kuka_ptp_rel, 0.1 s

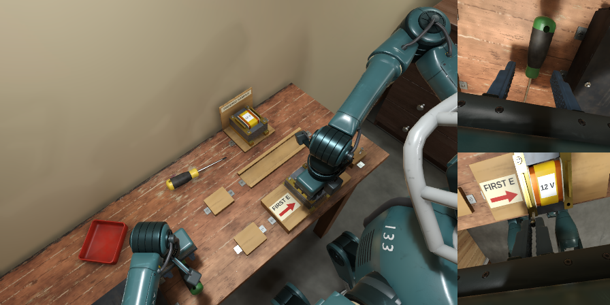R joints 110 16 -99 122 -74 78 -78, 290 -10 118, -1 -3 -100, 0 -100 3, 8. L joints 91 77 -95 117 -90 86 -141, 380 346 59, -1 -1 -100, 1 100 -1, 54. Torso joints 291. Base. Camera 143 298 787, 47 -28 -84, -61 -78 -9

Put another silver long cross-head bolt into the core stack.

R: PTP_REL {A1 -0.16, A2 -0.06, A3 -0.18, A4 0.08, A5 -0.27, A6 -0.15, A7 0.13}
R: GRIP(0.0)
